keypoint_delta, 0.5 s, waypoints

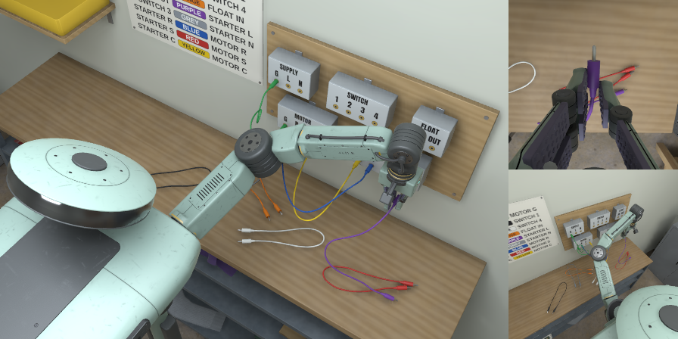R 327 1133 832, 9 99 13, 83 -1 -55, 11. Base. Camera 1410, -1 77 64, 100 1 0

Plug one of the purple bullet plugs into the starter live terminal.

R523519535508501495491501507 B500500500
